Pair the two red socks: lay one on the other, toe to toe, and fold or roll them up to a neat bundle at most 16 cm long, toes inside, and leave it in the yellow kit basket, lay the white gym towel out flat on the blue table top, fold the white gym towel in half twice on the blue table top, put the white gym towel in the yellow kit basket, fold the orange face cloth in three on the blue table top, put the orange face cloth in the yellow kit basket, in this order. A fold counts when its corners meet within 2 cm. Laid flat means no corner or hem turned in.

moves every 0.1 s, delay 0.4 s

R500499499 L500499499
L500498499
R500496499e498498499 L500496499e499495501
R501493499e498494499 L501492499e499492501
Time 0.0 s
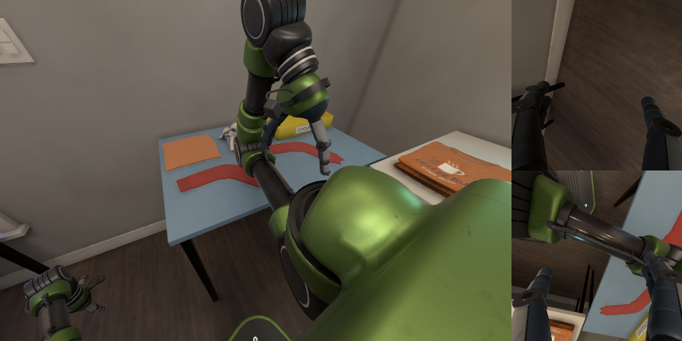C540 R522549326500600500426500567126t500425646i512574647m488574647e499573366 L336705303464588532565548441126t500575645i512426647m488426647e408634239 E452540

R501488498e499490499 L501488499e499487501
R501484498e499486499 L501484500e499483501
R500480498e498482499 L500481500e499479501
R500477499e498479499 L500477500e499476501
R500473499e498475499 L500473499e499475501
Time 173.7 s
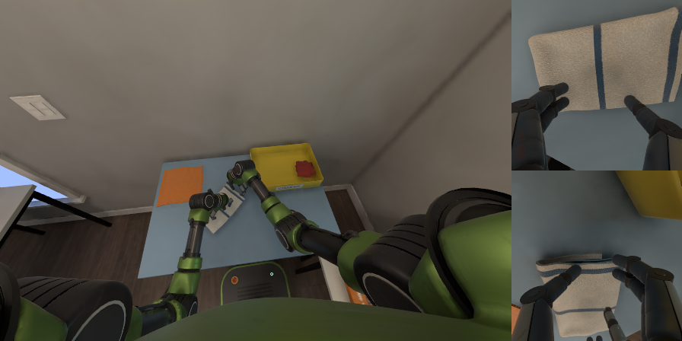C556 R478715362504599486587490451044t500469646i512530647m488530647e534645288 L460712332491600501574506568080t500549646i512452647m488452647e445655233 E492556

hold
hold
hold
hold
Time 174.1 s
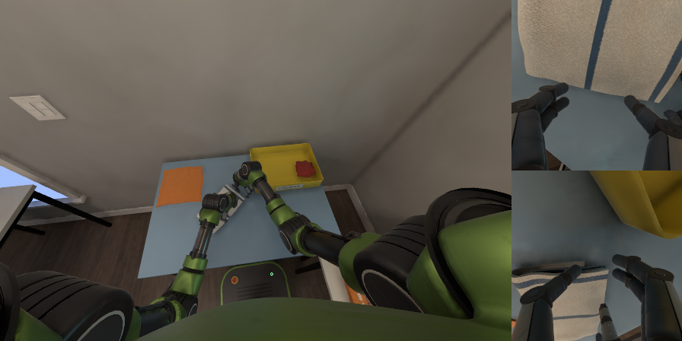C556 R485717360504598482587488453044t500469646i512530647m488530647e537647286 L469713331496600495552506585080t500549646i512452647m488452647e445655234 E492556

R500504499 L500507499
R500509499 L500516499
R499512499 L500522498500501499500
R499512499501500499500 L500522499
R499508499 L500515499
hold
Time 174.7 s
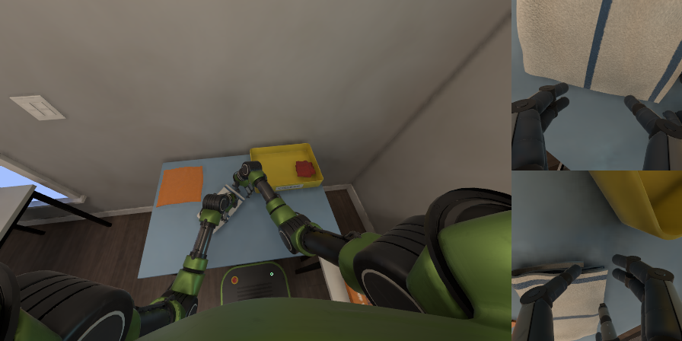C556 R485718360504598481587487453044t500469646i512530647m488530647e537647287 L469715331497600495552506585080t500549646i512452647m488452647e445655234 E492556

R501502499500500500500t500499500
hold
hold
Rt500498500 Li500501500
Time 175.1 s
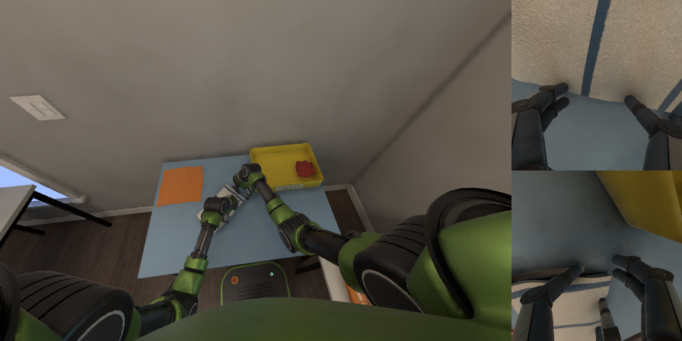C556 R484722360505598482587487453043t500470645i512530647m488530647e537646287 L469721331497600495553505585080t500549646i512452647m488452647e445655234 E492556

R502501498
R504501496
R506501494t500498501
R509501492
R511501490 Lt500502500
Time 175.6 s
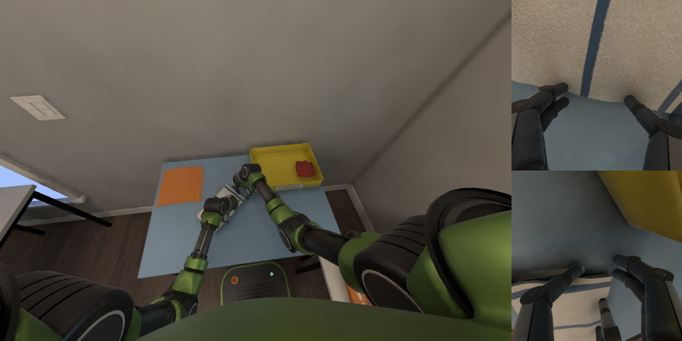C556 R484722361505598482587487453043t500470645i512530647m488530647e537646287 L469721331498600496553504585079t500548646i512452647m488452647e445655234 E492556

R513502489
R512502489t500502500
R511502491
R508502493t500503500
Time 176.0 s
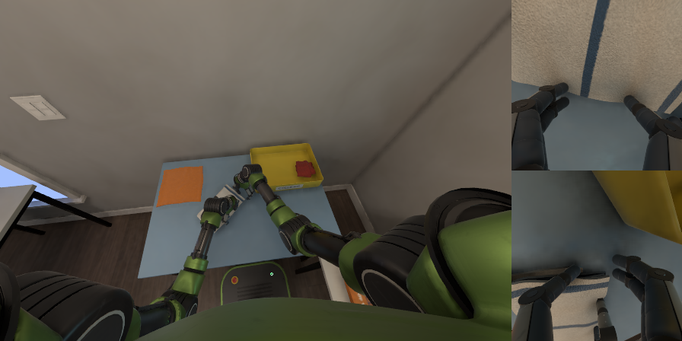C556 R486722359504598483587488453046t500467646i512530647m488530647e538647286 L469721331498600496553504585079t500548646i512452647m488452647e445655234 E492556

Li500501500
Rt500504500
R503502497 Li500501499
Rt500504500
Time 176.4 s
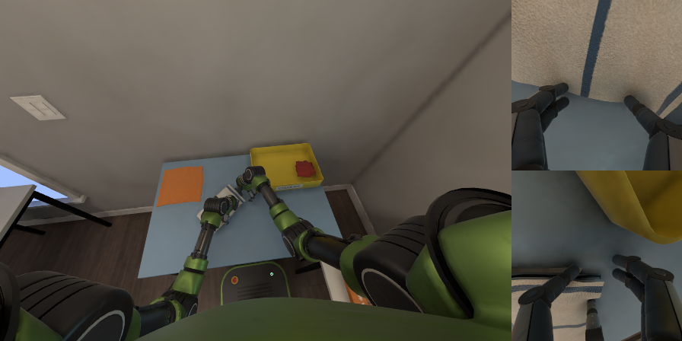C556 R489722357504598483587488453047t500466646i512530647m488530647e540649282 L469721331498600496553504585080t500549646i512452647m488452647e445655234 E492556

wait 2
R502492498t500496500i500506500m500506500 L499491498t500496500i500507501m500504500
R501484497499498500500t500495499 L496482497t500495500
R499481495500488502500t500494499 L489479494500502500500m500504500
R496485493502476504500t500496500 L481482490500504500500t500495500m500505500
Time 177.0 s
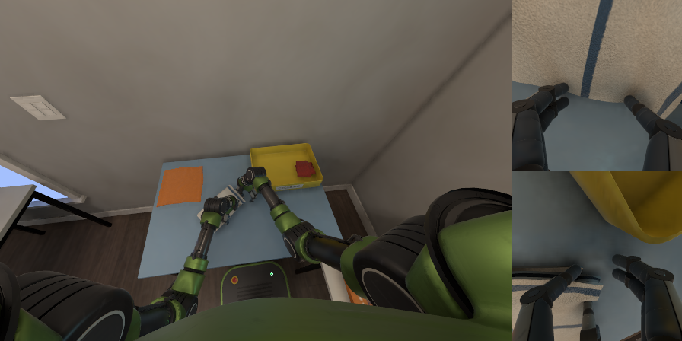C556 R490722356504598483587488453044t500469646i512530647m488530647e541649281 L469721331498600496553504585079t500549646i512452646m488452647e445655234 E492556

R494491490503466506500t500498500 L474486486501506500500t500499500i500501500m500501500
R493494489503462507500 L470489485501506499500t500494500i500505500m500504500
R493495489502461507500 L469491484501506499500t500498500i500501500
R493496490502461508500 L469491484501506499500t500495500i500503500m500504500
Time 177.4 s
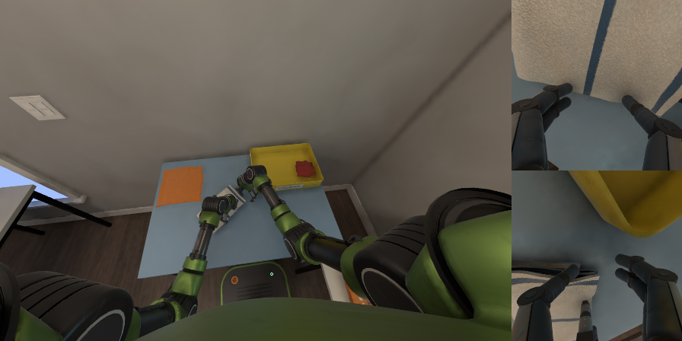C556 R490717355505598483591489460054t500464645i512535646m488535647e541650280 L467716330498600496554505584070t500545646i512459647m488456647e444655231 E492556

R493496490502461508500 L469491484501507500500t500501500i500499500m500501500
R494496489502460508500 L468491484501507500500t500501500
R494495489503460507500 L468492484501507500500
R493495489503461507500 L469492484501507500500
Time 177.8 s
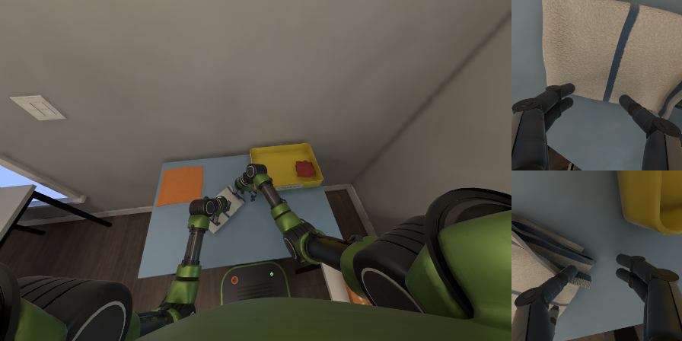C556 R488715352504599488600495497056t500463645i512536646m488535647e541649281 L458713326499600497559503581063t500541646i512461647m488459647e445654227 E492556

R494497490502466506500 L472492486501506500500
R495497492501472505500 L477493488500505500500
R497498495501482504500 L486496492
R499499497500491502500 L494498496500501500500
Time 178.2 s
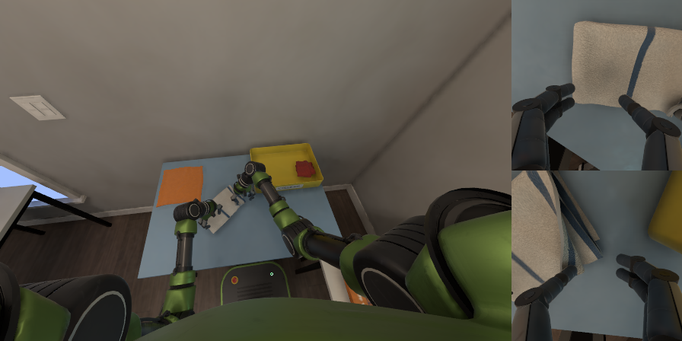C556 R486714349500600492590504543056t500463645i512536646m488536647e539648284 L447710320499600499565502576063t500541646i512461647m488460647e448653222 E492556

L499499499
hold
R501499499
hold
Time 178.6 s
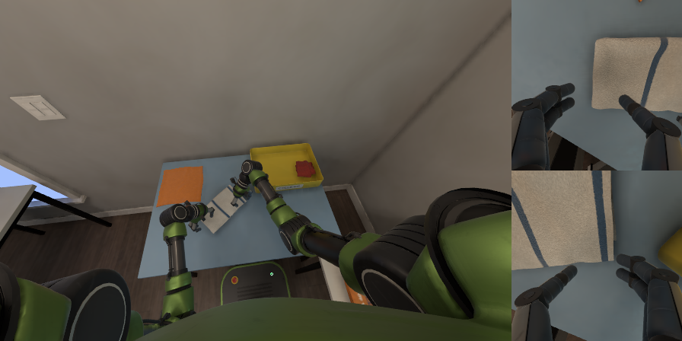C556 R484713346496600494569507572056t500463645i512536646m488536647e538647286 L439708316500600499570501571063t500541646i512461647m488460647e450653221 E492556

R501504500
R501514502500500501500
R502522503499500502500
R502526504
R502522503
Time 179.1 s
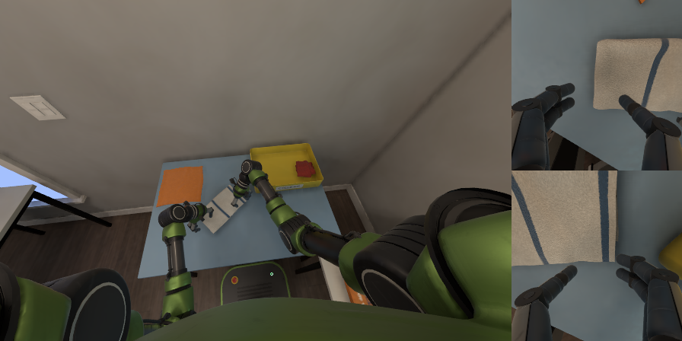C556 R483713346495600493567508573056t500463645i512536646m488536647e537647286 L438707316500600500570500572063t500541646i512461647m488460647e451653221 E492556

R501513501500500501500
R501505500
Rm500501500
hold
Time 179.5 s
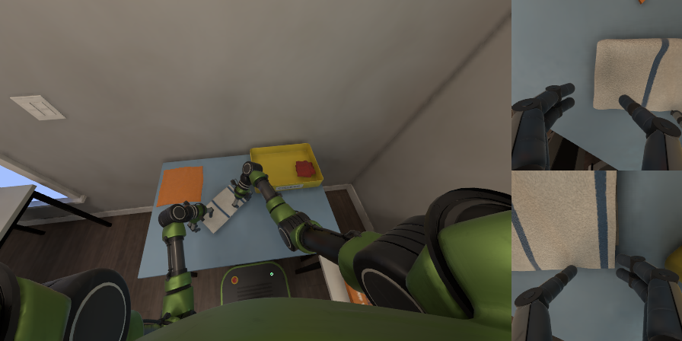C556 R484719347494600492567510573056t500463645i512536646m488536647e537646289 L438707316500600500570501572063t500541646i512461647m488460647e451653221 E492556

hold
R500502499t500504500i500496500m500496500
R499502498t500505500i500495500m500495500
R498502497
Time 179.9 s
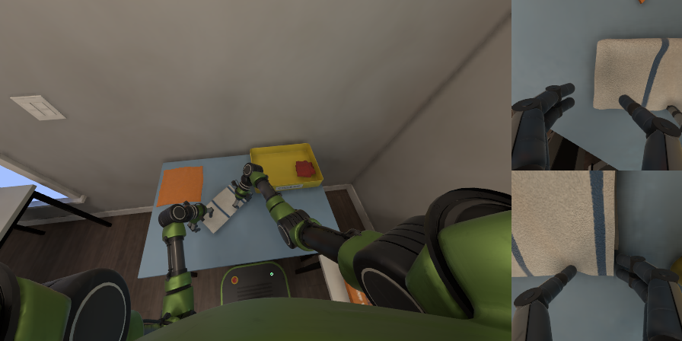C556 R484722348493599493567510573056t500462645i512536646m488535646e536645291 L438707317500600500570500572063t500541646i512461647m488460647e450653221 E492556

R498502496t500505500i500495500m500495500
R498502496t500505500i500495500m500495500
R498502496t500505500
R498502496t500505500i500496500m500495500
Rt500505500i500496500m500495500
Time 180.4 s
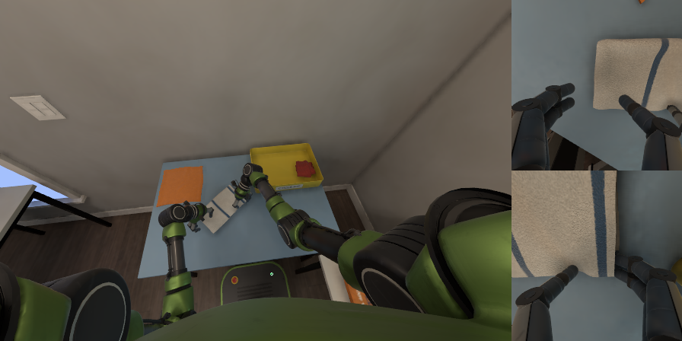C556 R483722347493599493567510573051t500465645i512532646m488532646e536645290 L438707316500600500570501572063t500541646i512461647m488460647e450653221 E492556

R498502497i500496500
R498502497t500505500i500496500m500496500
R498502496i500496500m500496500
Rt500504500i500496500m500496500
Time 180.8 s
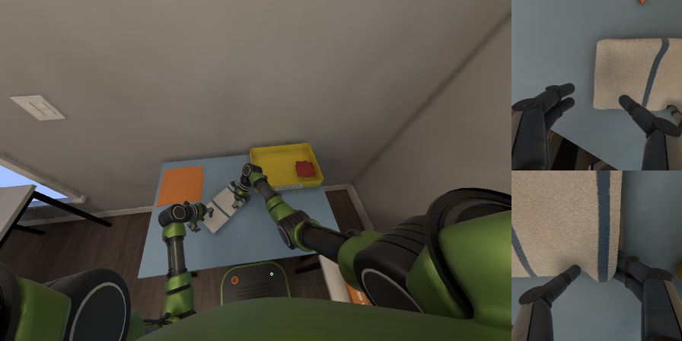C556 R483722346493599492567511573041t500469645i512528646m488527646e536645290 L438707316500600500570500572063t500541646i512461647m488460647e450653221 E492556

R499502497t500504500i500496500m500496500
R498502497t500504500i500496500m500496500
R498502496i500496500m500496500
R498501496t500504500i500496500m500496500
